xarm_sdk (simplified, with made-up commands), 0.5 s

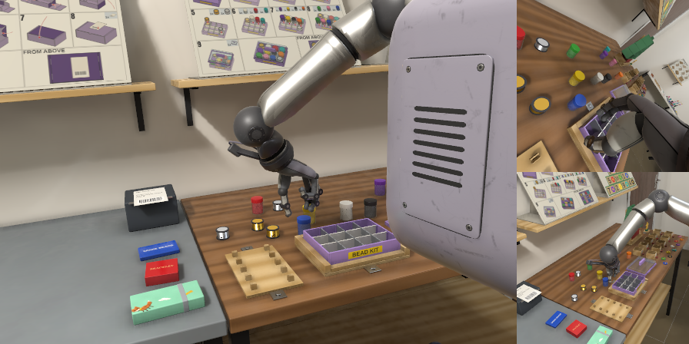R 497 -88 87, 0 0 -100, 6 -100 0, 37, tips 13 15 104, 20 64 106, 6 64 105, -8 34 56. Base. Camera -137 313 367, 86 -43 -26, -46 -88 -7
arm.set_servo_cartesian([497.4, -88.1, 86.8, -179.9, 0.1, 3.4])
arm.set_gripper_position(392)
arm.move_thumb(12.5, 14.6, 104.3)
arm.move_index(20.1, 64.3, 105.6)
arm.move_middle(5.6, 64.4, 105.3)
arm.move_ring(-8.5, 34.3, 55.7)
base.move(0.0, 0.0, 0.0)

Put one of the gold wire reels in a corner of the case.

arm.set_servo_cartesian([495.8, -89.3, 87.6, -179.9, 0.1, 3.4])
arm.set_gripper_position(393)
arm.move_thumb(12.7, 14.1, 104.2)
arm.move_index(20.1, 64.4, 105.6)
arm.move_middle(5.5, 64.4, 105.2)
arm.move_ring(-8.5, 34.2, 55.8)
base.move(23.3, 15.6, 4.5)
